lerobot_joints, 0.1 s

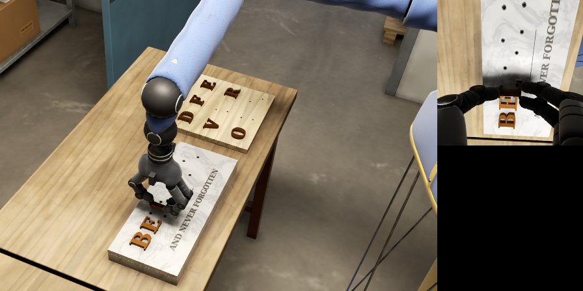R joints 92 19 -111 89 -70 2 1, 798 -30 65, 0 0 -100, -94 35 0, 35, tips 0 -30 159, 15 28 160, -15 28 160. Torso joints 805. Base. Camera 716 916 1182, -4 -73 -69, -100 -2 8
{"j1.pos": 92.1, "j2.pos": 19.0, "j3.pos": -111.3, "j4.pos": 89.3, "j5.pos": -69.5, "j6.pos": 1.6, "j7.pos": 0.6, "grip.pos": 23, "thumb_x.pos": 0.0, "thumb_y.pos": -30.1, "thumb_z.pos": 159.1, "index_x.pos": 15.2, "index_y.pos": 27.7, "index_z.pos": 160.3, "middle_x.pos": -15.2, "middle_y.pos": 27.7, "middle_z.pos": 160.3, "t1.pos": 804.5, "forward.pos": 0.0, "left.pos": 0.0, "turn_left.pos": 0.0}

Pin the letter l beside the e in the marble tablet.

{"j1.pos": 91.7, "j2.pos": 19.0, "j3.pos": -111.4, "j4.pos": 89.1, "j5.pos": -69.2, "j6.pos": 1.2, "j7.pos": 0.5, "grip.pos": 13, "thumb_x.pos": 0.0, "thumb_y.pos": -22.5, "thumb_z.pos": 155.9, "index_x.pos": 15.2, "index_y.pos": 21.5, "index_z.pos": 158.1, "middle_x.pos": -15.2, "middle_y.pos": 21.4, "middle_z.pos": 158.0, "t1.pos": 804.5, "forward.pos": 0.0, "left.pos": 0.0, "turn_left.pos": 0.0}
